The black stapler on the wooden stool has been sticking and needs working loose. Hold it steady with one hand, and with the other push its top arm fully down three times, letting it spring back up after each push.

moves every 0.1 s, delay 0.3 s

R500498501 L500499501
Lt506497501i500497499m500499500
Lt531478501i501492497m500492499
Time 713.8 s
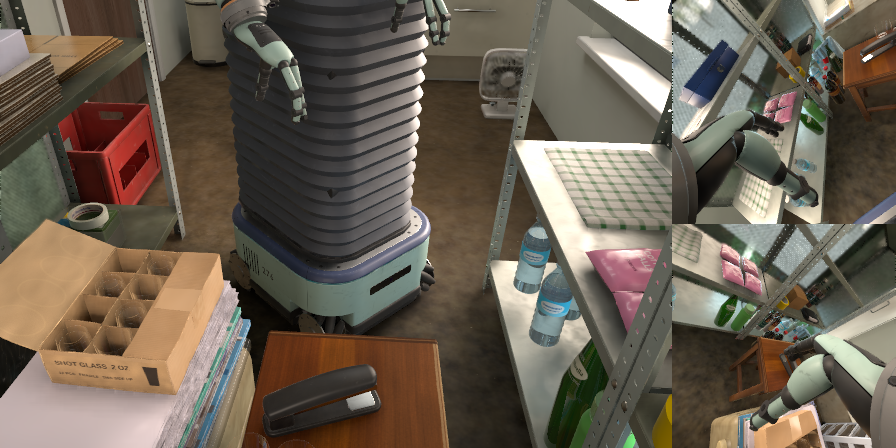C533 R480572443500600500565500424081t513490603i518589604m503590605e400516494 L535559492500600500435500576081t513510603i518411604m503410605e582537544

Lt548452489i503479488m500478494
Lt542430472i504474481m500472489
Lt510425460i504477481m500475486
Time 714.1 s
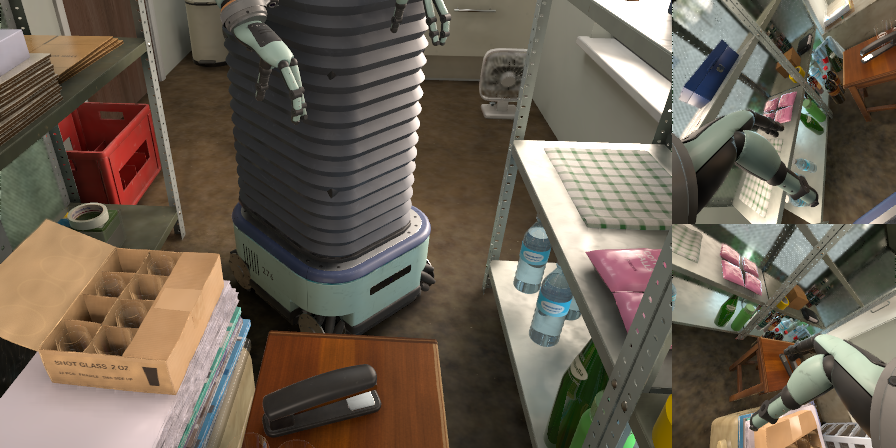C533 R480572443500600500565500424081t513490603i518589604m503590605e399516494 L535559492500600500435500576081t514510604i518410604m503410605e582537545

Lt489446469m500482486
Li501494493
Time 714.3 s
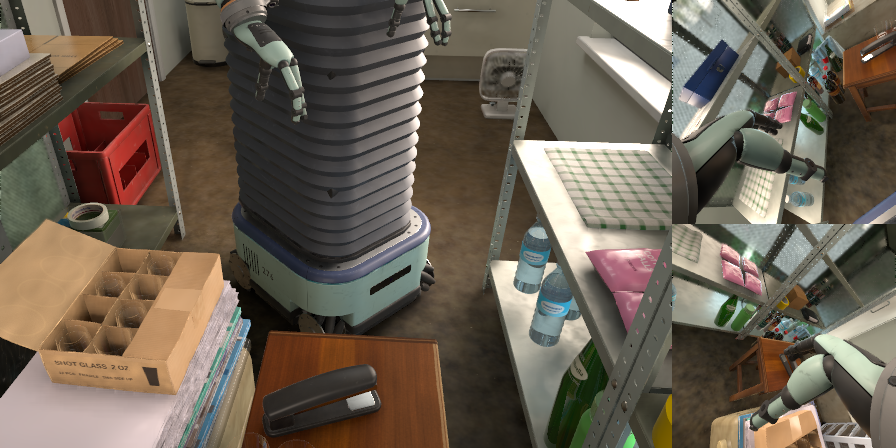C533 R480572443500600500565500424081t513490603i518589604m503590605e399516494 L535559492500600500435500576077t542492604i519403601m503401604e582537545

Lt488489494i500497496
Lt492495498m500498498
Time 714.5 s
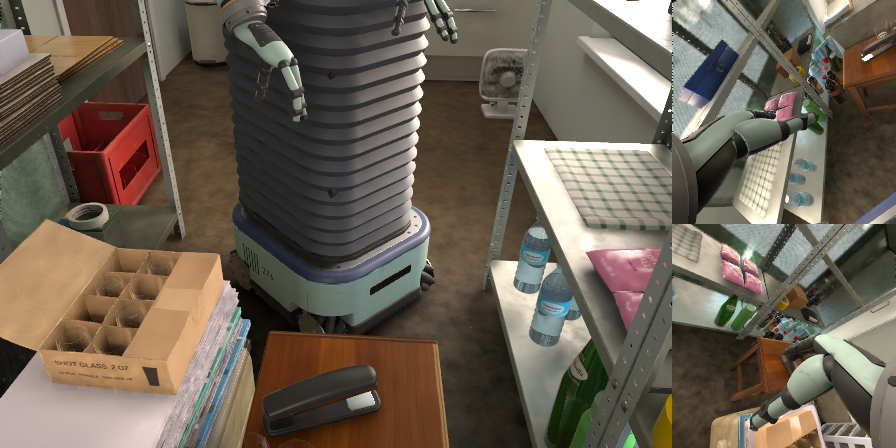C533 R480572443500600500565500424081t513490603i518589604m503590605e399516494 L535559492500600500435500576046t567443580i521386589m503382595e582537545

R501499493500501500500t500505501i500495501m500495500 L499498496499501500500
R501500481500503500500 L498498488497504499500
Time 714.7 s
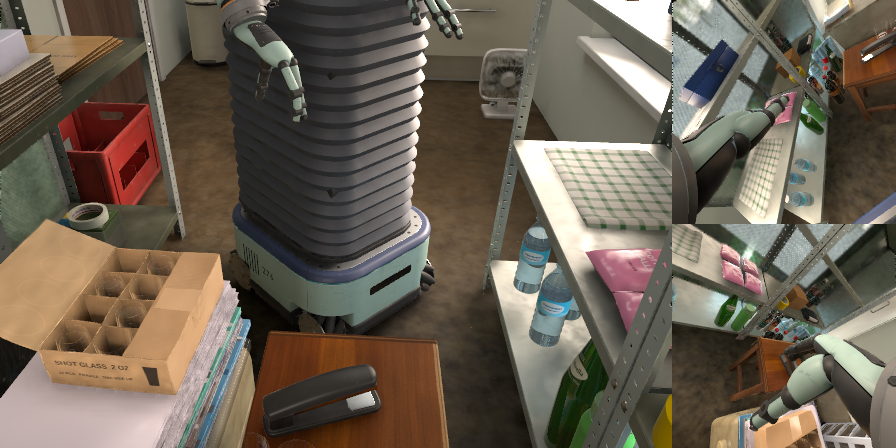C533 R480572443500600500565500424081t513490603i518589604m503590605e399516494 L535559492500600500435500576027t554418565i522382585m503374588e582537545

R501500467500505499500i500495501m500495500 L496498479495506499500
R502500455500507499500t500504500i500496500m500495500 L494499471493508499500e494500496
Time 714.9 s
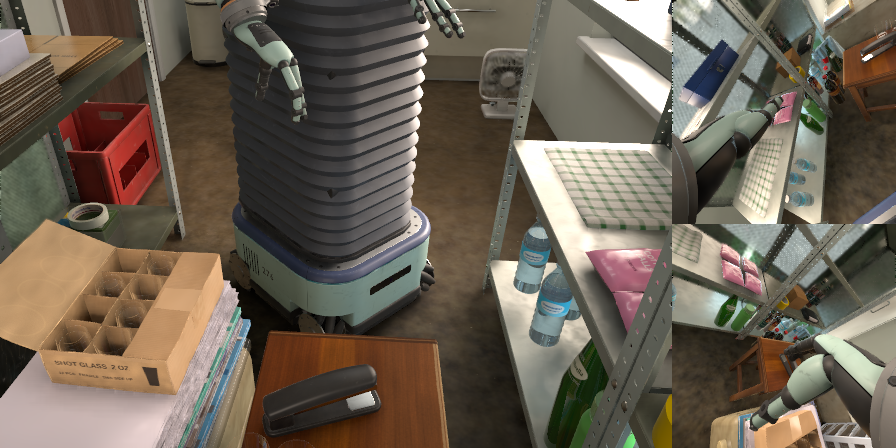C533 R480572443500600500565500424081t513490603i518589604m503590605e399516494 L535559492500600500435500576025t549414563i522382585m503372586e582537545

R503500450500508499500t500506501i500496501m500498500 L494500467492510499500e498497492
R503500448500508500500t500518501i500490501m500495500 L493501466491511499500e495500495
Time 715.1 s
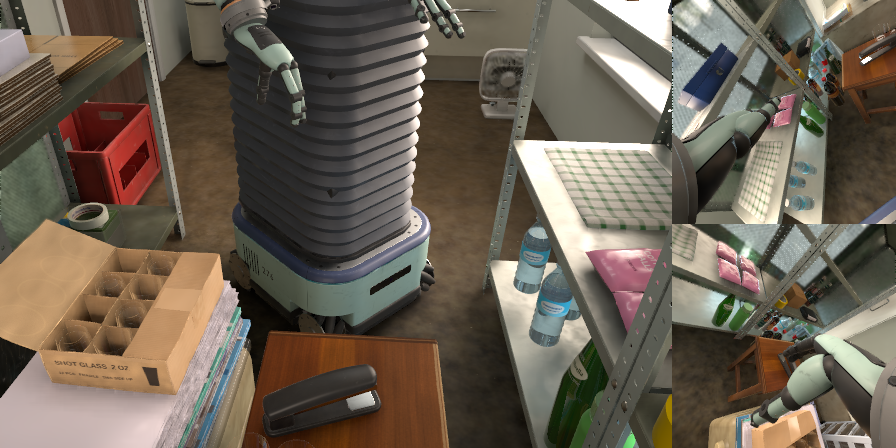C533 R480572439500600501563500423079t513493604i518585605m503586605e401517491 L534559490501600499437502578024t547413563i522382585m503372586e580538545

R503500448500508500500t500505501i500498500m500498500 L493502467491510499500
R502499449499508499500t500510500i500494500m500495500 L494502467491510499500
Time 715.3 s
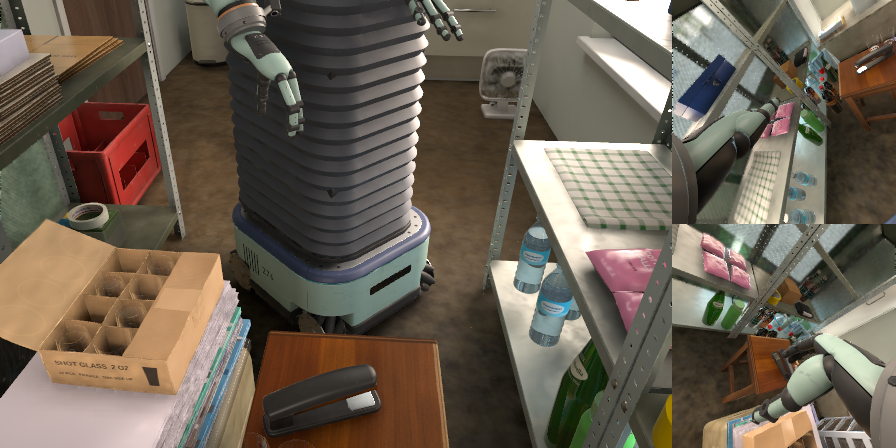C533 R480573429501600501559500420075t513495604i518582606m503583605e403518485 L533559483502600494442506581024t547413563i522382585m503372586e578538544

R502500449499508499500t500491499i500505499m500501500 L493503468491510499500
R502500449499508499500t500492499 L493505468491510499500
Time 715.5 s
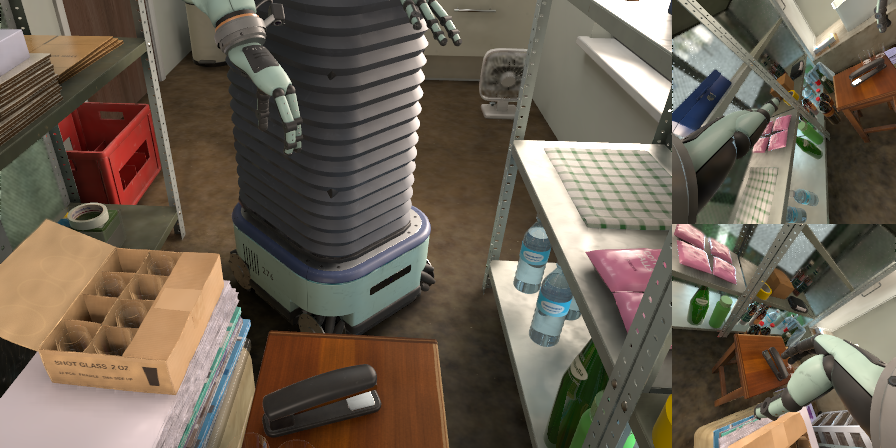C533 R481573418501600502554501416066t513501605i518579606m503582605e407520478 L531560475502599489449511585023t547413563i522382585m503372586e577538543

R502500449499508499500 L493506468491511499500
R503500449500508499500 L493508468491511499500
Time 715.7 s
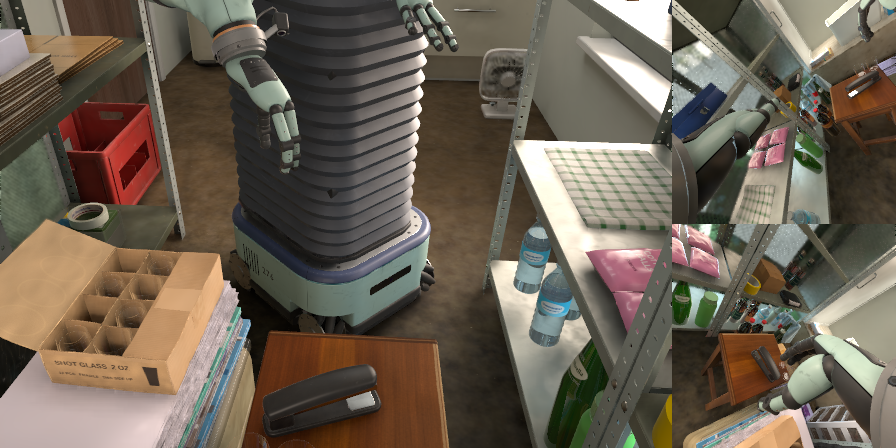C533 R481573406502600502549501413059t513506606i518576606m503580605e411521471 L530561467502598483455516588023t547413563i522382585m503372586e576538542

R503500449500508500500 L494509469491510500500
R502500449499508500500 L493509469491510500500
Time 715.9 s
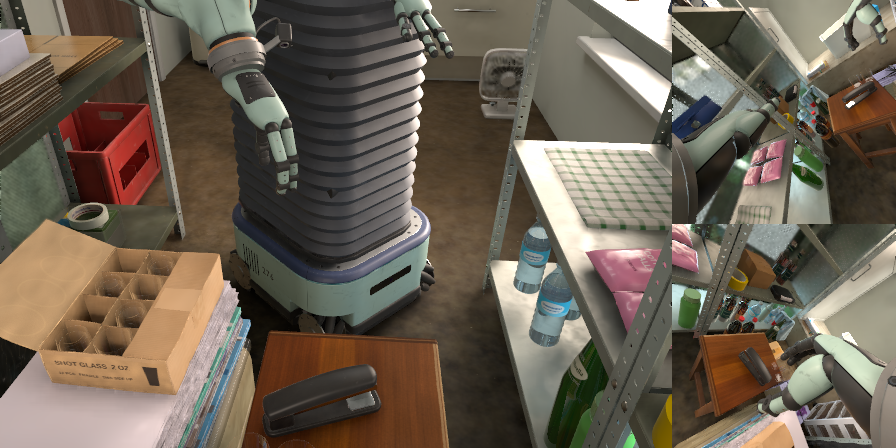C533 R482574394503600502544500410065t513501605i518579606m503580605e416521464 L528562460502597477462522590023t547413563i522382585m503372586e574538540

R502500455499507500500 L494509473492509499500
R502500464499506500500 L495507479494508499500
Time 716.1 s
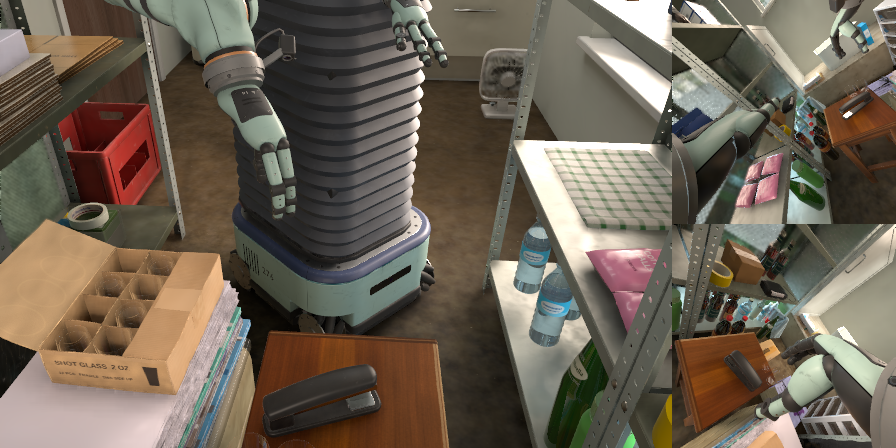C533 R482575383504600502538501408069t513499605i518580605m503581605e422521457 L527564453501596471469527591023t547413563i522382585m503372586e573537539

R501499477499504500500 L497504487496505500500e500494491
R501498492 Le502495495
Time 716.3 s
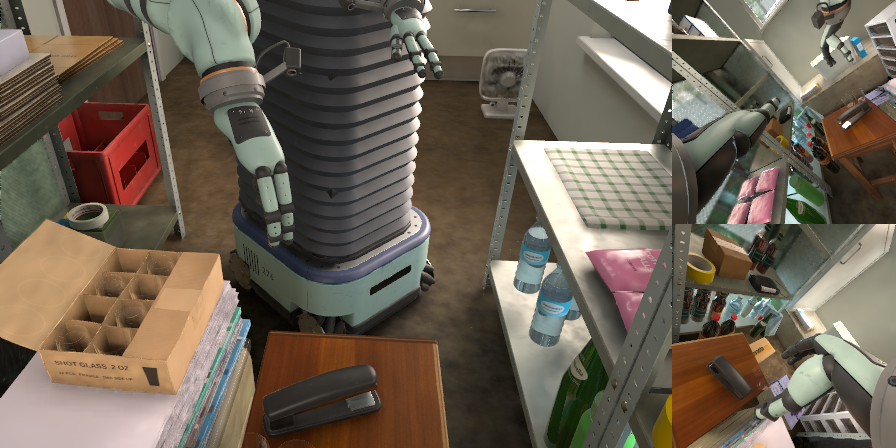C533 R483575371504600502533501406070t513498605i518581605m503581605e429521451 L525567445499594466476533591023t547413563i522382585m503372586e571537537

L500498500498501500500
hold
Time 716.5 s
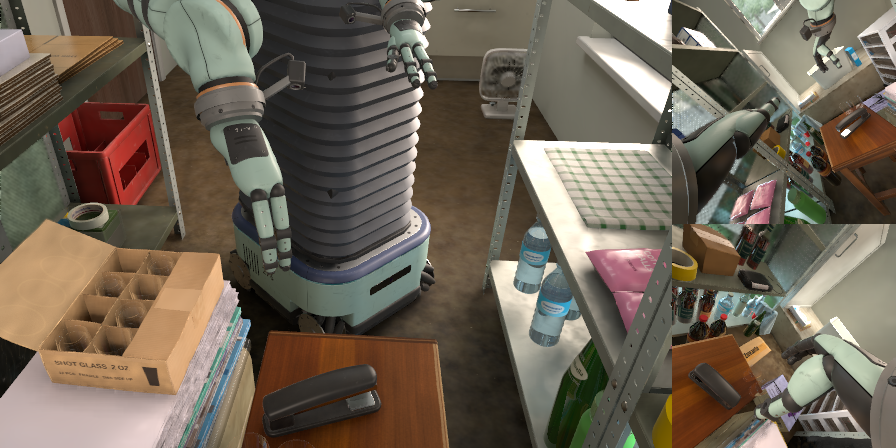C533 R483576362505600503528501404070t513498605i518581605m503581605e436520446 L524569440498593462482537591023t547413563i522382585m503372586e570536535

L500499501500500500500
hold
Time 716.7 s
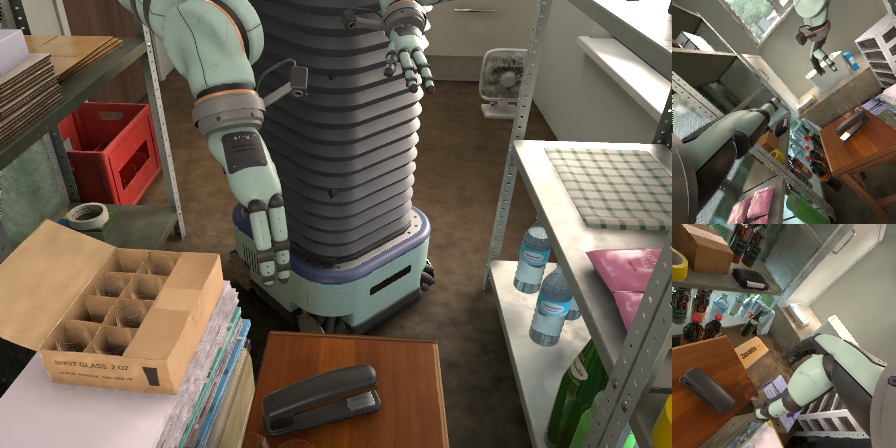C533 R483576360505600502527501404070t513498605i518581605m503581605e438520445 L524569439497592461483538591023t547413563i522382585m503372586e571535534

hold
hold
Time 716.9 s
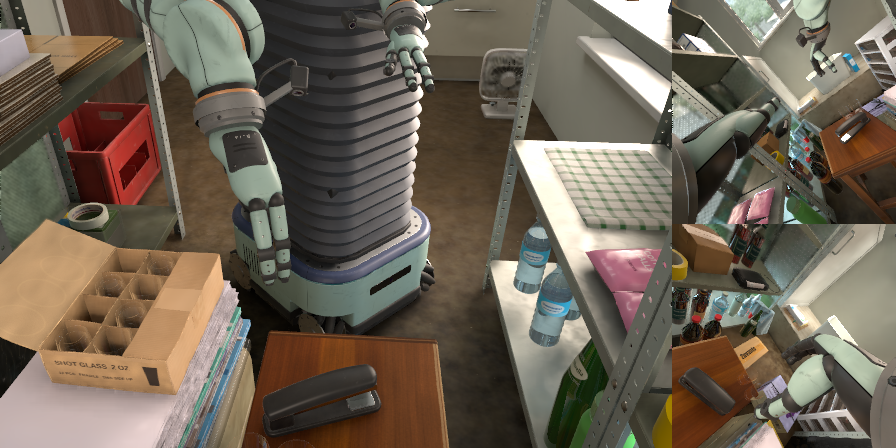C533 R483575360505600502527500404070t513498605i518581605m503581605e438520445 L524569439496592460484539591023t547413563i522382585m503372586e571534534

L500497502
R500496502 L500496502
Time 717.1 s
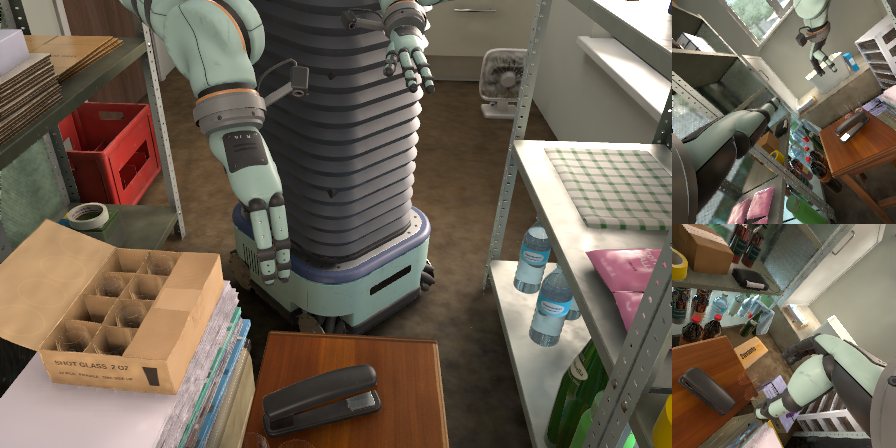C533 R483576360505600502527500404070t513498605i518581605m503581605e438520445 L524569439496592460484539591023t547413563i522382585m503372586e571534534

R500496502
hold
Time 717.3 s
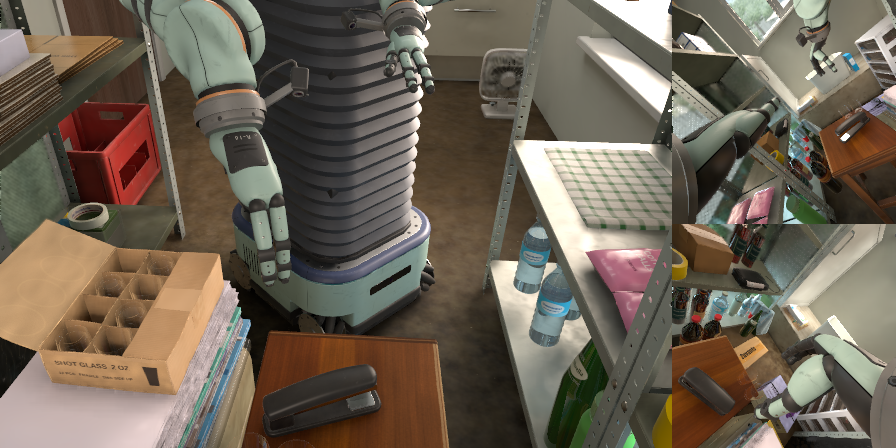C533 R483576360505600502527500404070t513498605i518581605m503581605e438520445 L524569438496592460484539591023t547413563i522382585m503372586e571534534

hold
R500499502 L500500501
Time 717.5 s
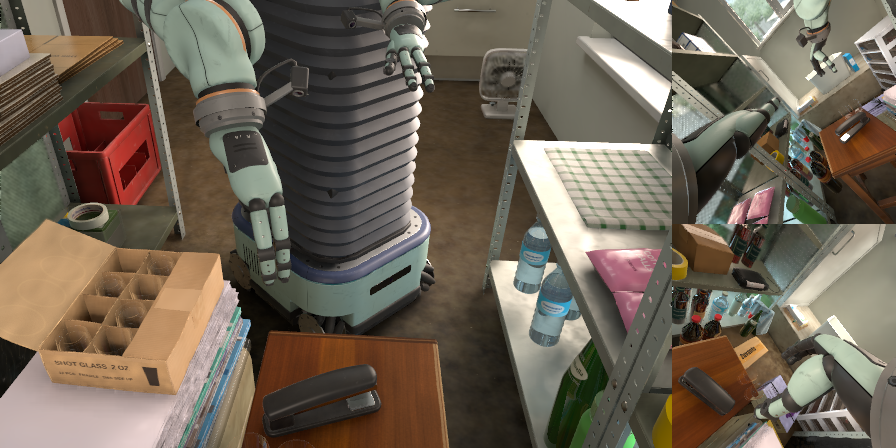C533 R483575360505600502527500404070t513498605i518581605m503581605e437520445 L524569439496592460484539591023t547413563i522382585m503372586e571534534

R500504502e501508500 L500504501e502505497
R500512502e501515499 L500511502e504513495
R500518501e499521498 L500518501e505521495
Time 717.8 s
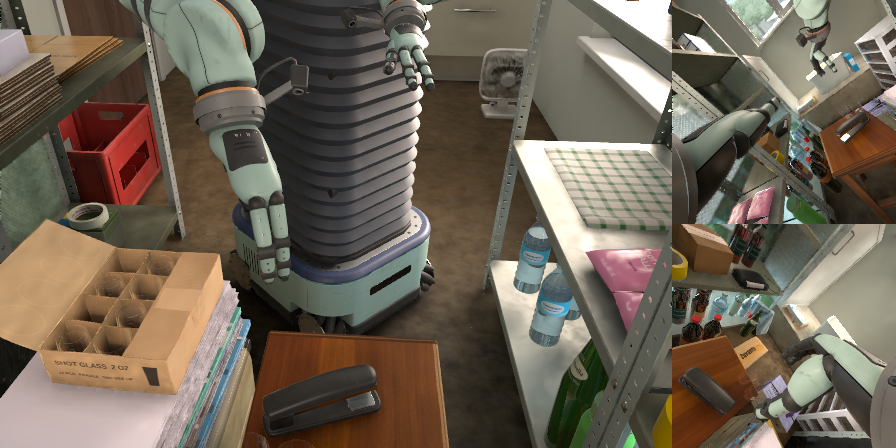C533 R483575360505600502527500404070t513498605i518581605m503581605e437520445 L524569439496592460484539591023t547413563i522382585m503372586e571534534

R500521500e499523497 L500522501500500501500e505525495
R500526501500500500500e500525497 L500526501e504527495
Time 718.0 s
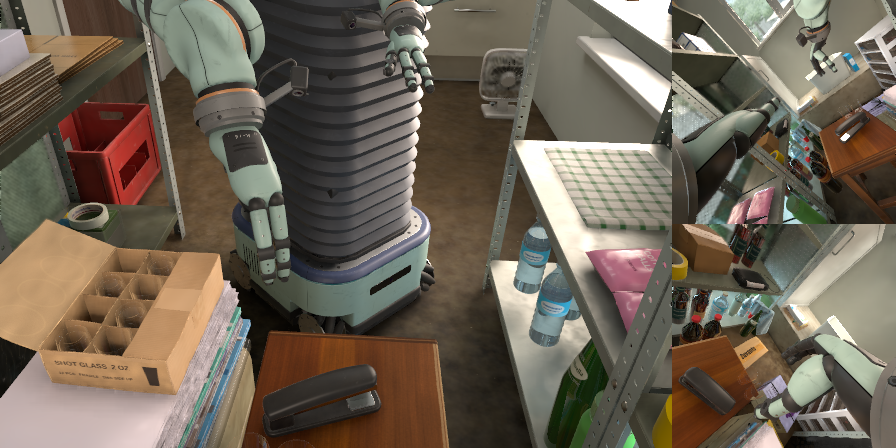C533 R483576360505600502527500404070t513498605i518581605m503581605e437521445 L523570439496592460484539591023t547413563i522382585m503372586e571535533

R500522502e499524497 L500522501500500500500e504526495
R499519502e498523497 L500519501e504526495
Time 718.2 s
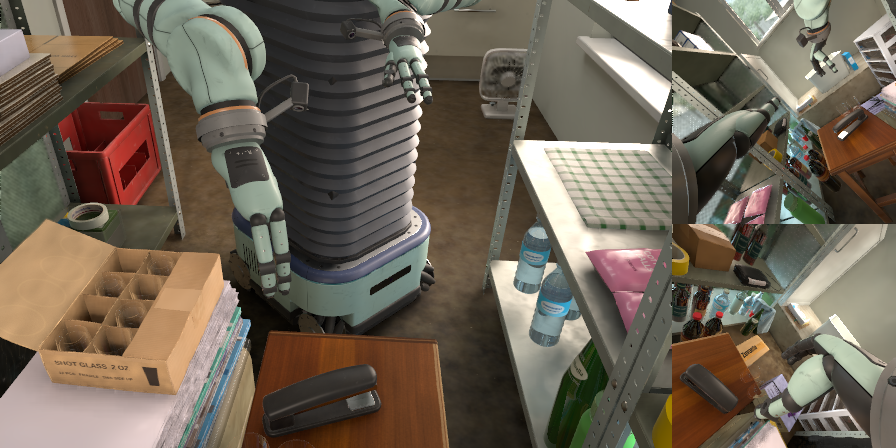C533 R483581361504600502527501404070t513498605i518581605m503581605e437525445 L523574439496592460484539591023t547413563i522382585m503372586e572540533

R499518501500500500500e498522496 L500518502e504526495
R500517501e498522495 L500517501500500500500e505526494
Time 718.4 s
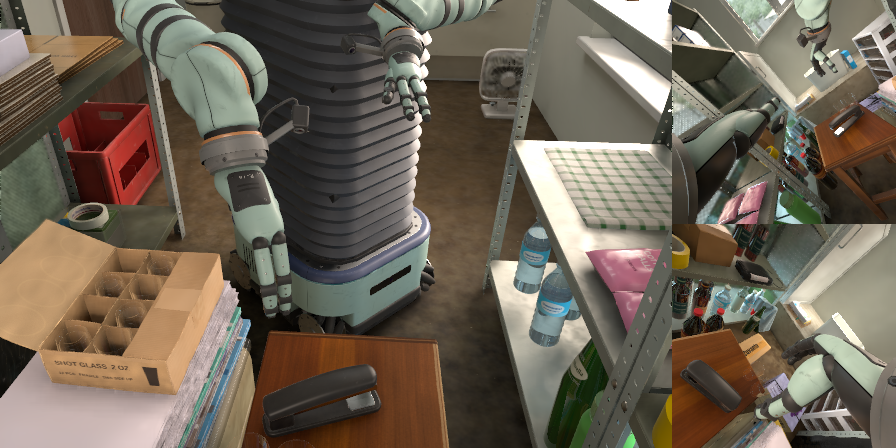C533 R483587360504600502527501404070t513498605i518581605m503581605e437531444 L523581439496592461483538591023t547413563i522382585m503372586e573546532

R501517501e497522496 L500518501e504527494
R500518501500500500500e497522496 L500519501e504528495
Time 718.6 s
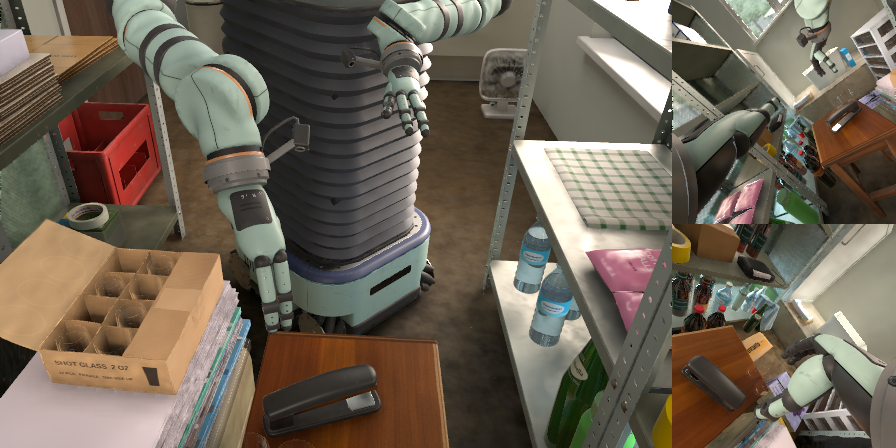C533 R483592361504600502527501404070t513498605i518581605m503581605e436536444 L524586439496592461483538591023t547413563i522382585m503372586e574551531

R499518501e497522496 L500519501e504528495
R500517501e497521495 L500516501500500500500e504528494
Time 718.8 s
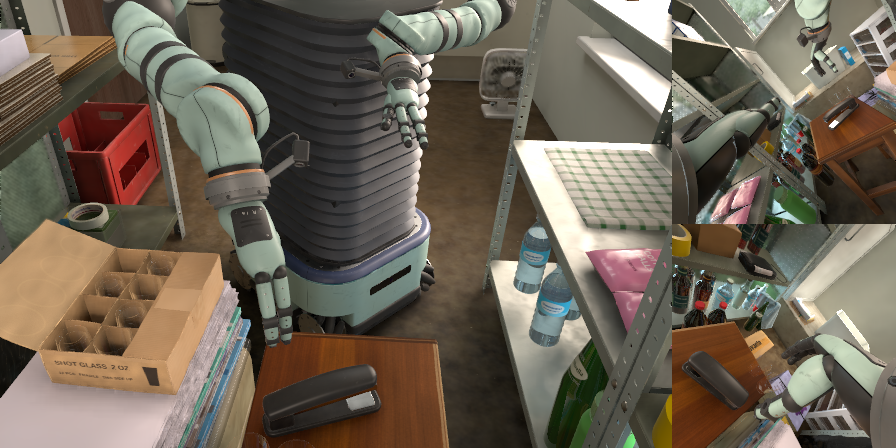C533 R483597361504600502527501404070t513498605i518581605m503581605e435541444 L523590439496592461483538591023t547413563i522382585m503372586e575557530

R500517501e497521495 L500517501e504529494
R500516501e497521495 L500518501e504529494
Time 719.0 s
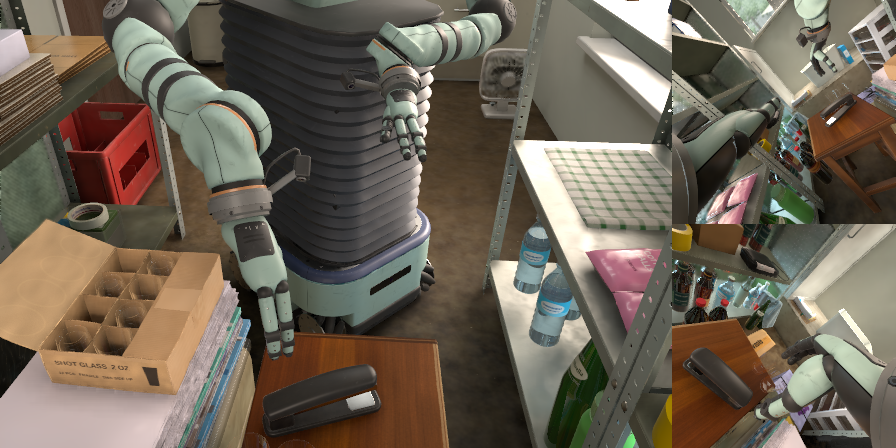C533 R483601361504600502527501404070t513498605i518581605m503581605e434546443 L523595439496592461483538591023t547413563i522382585m503372586e576564529

R500516501e497520495 L500517501e504529494
R500515501e496519495 L500516501e503529494
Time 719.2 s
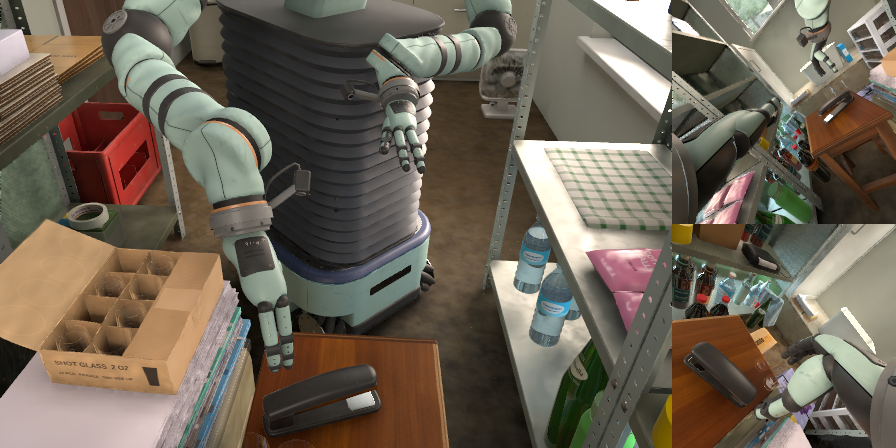C533 R483606361504600503527501404070t513498605i518581605m503581605e432550442 L523599439496592461483538591023t547413563i522382585m503372586e577570528

R501515501e496518494 L500516500e503530494
R501512501e495517494 L501514500499500499500e503530493
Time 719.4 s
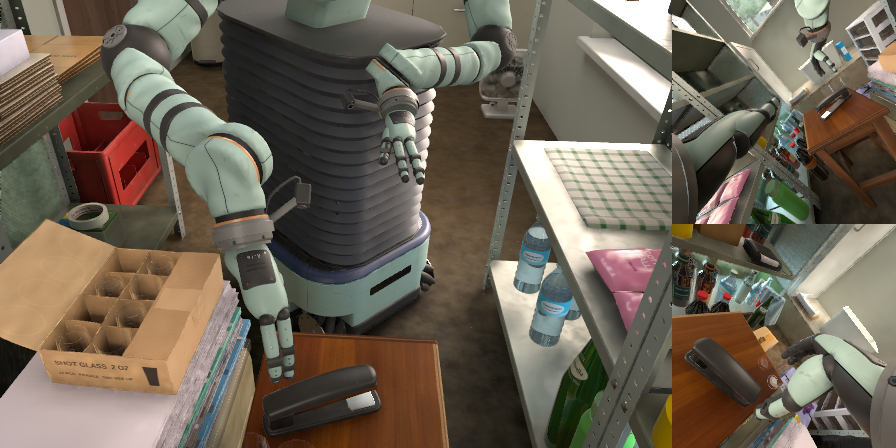C533 R483610361504600503527501404070t513498605i518581605m503581605e431555442 L523603439495592461483537591023t547413563i522382585m503372586e578576527

R501507501499500500500e495513494 L500508501e503527492
R500500500499500499500e496505495 L500501500e501515494
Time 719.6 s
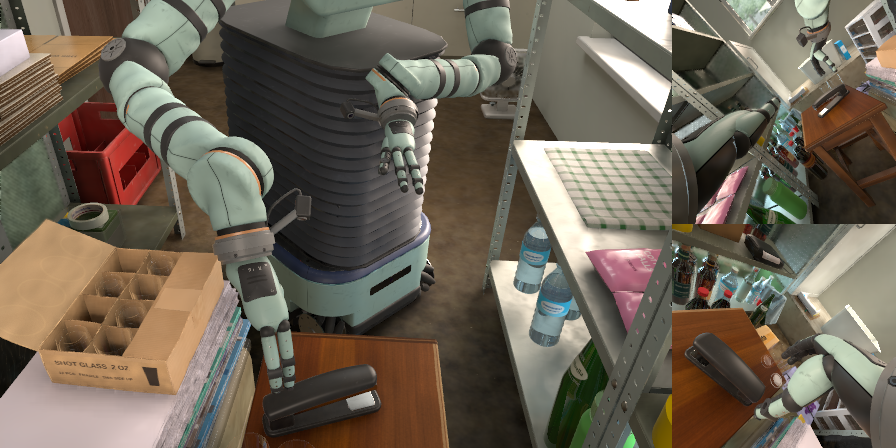C533 R483614361504600502527501404070t513498605i518581605m503581605e430559441 L523607439495592461483537591023t547413563i522382585m503372586e579583525

Re500500497 L500497500499500500500
R499497501
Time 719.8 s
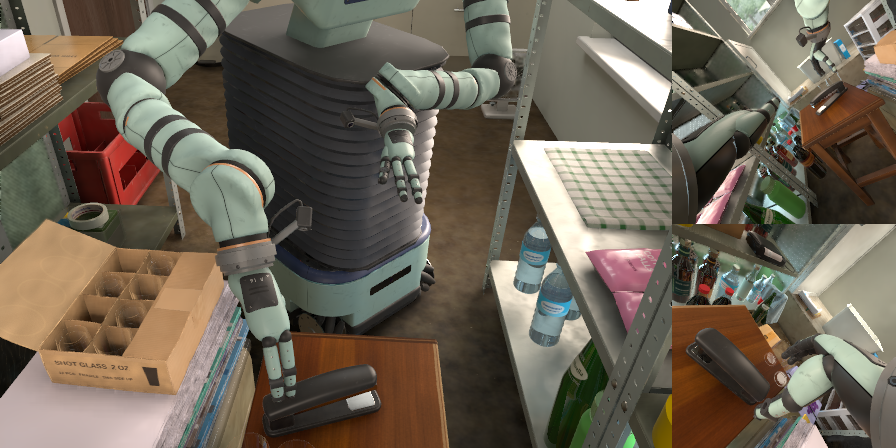C533 R483617361504600502527501404070t513498605i518581605m503581605e429563440 L524611439496592461484538591023t547413563i522382585m503372586e579590524

hold
hold
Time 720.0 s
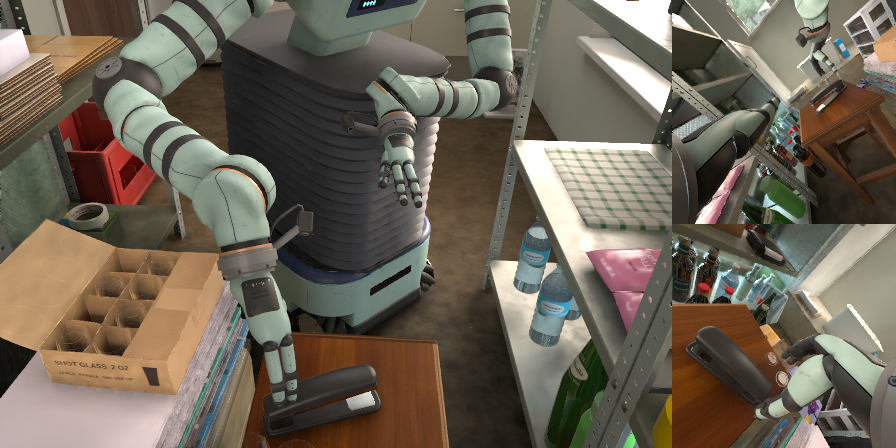C533 R484618360505600502527500404070t513498605i518581605m503581605e427564439 L524612439496592461484538591023t547413563i522382585m503372586e580594522

R500502501m500499500 L501501500
R500512500t500504500i500495500m500495500 L502503496500501499500
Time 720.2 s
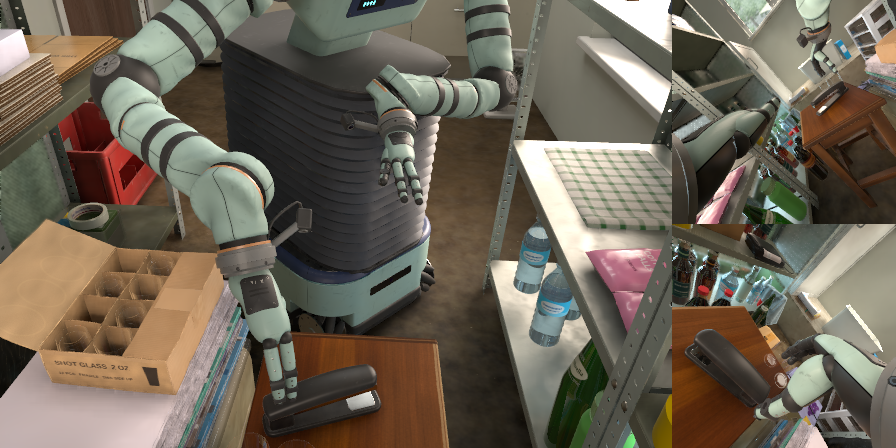C533 R483617360505600501527500404070t513498605i518581605m503581605e427563439 L524611439496592460484539591023t547413563i522382585m503372586e580593523

R500523499 L503505490500503498500
R500531499t500504500m500495500 L504508483501505498500
